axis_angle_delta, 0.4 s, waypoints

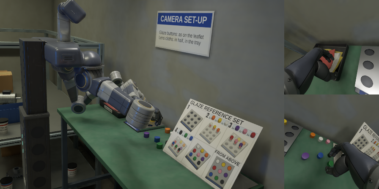R 421 -215 117, 8 0 -100, 95 -30 8, 44, tips 15 17 124, 23 76 125, 6 76 125, -10 40 66, -22 39 59. L 483 191 95, 9 -1 -100, -70 -71 -6, 43, tips 15 -18 125, 24 -76 126, 6 -76 126, -10 -40 66, -22 -39 60. Base. Camera -327 -1313 627, 51 82 -26, 86 -51 6

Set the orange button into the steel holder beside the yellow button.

right position: 8.8 4.2 -1.8; rotation: 0.10 -0.03 -0.99 11.9; thumb: 0.0 0.0 0.0; index: 0.0 0.1 0.0; middle: 0.0 0.0 0.0; ring: 0.0 0.0 0.0; little: 0.0 0.0 0.0
left position: -7.0 13.1 0.3; rotation: 0.73 0.65 0.22 0.3; gripper: 4.3; thumb: 0.0 0.0 0.0; index: 0.0 0.0 0.0; middle: 0.0 0.0 0.0; ring: 0.0 0.0 0.0; little: 0.0 0.0 0.0
base: 0.0 0.0 0.0
